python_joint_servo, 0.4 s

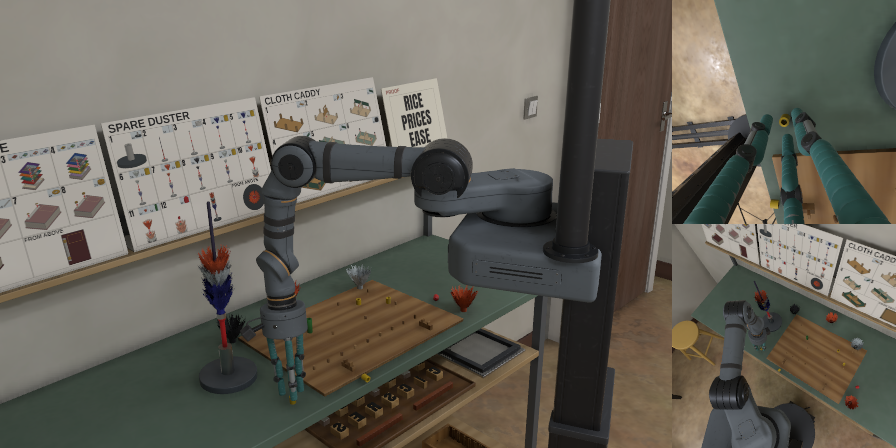R joints -37 29 81 92 29 17 54, 503 179 33, -11 12 -99, 99 13 -9, 32. Torso joints 986. Base. Camera -136 1270 888, 40 -85 -35, -91 -41 -4
arm.servo_j([-0.638, 0.497, 1.419, 1.602, 0.503, 0.291, 0.942])
arm.gripper.move(0.032)
torso.move(0.986)
base.move(0.000, 0.000, 0.000)

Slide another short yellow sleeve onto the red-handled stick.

arm.servo_j([-0.651, 0.511, 1.472, 1.556, 0.540, 0.277, 0.912])
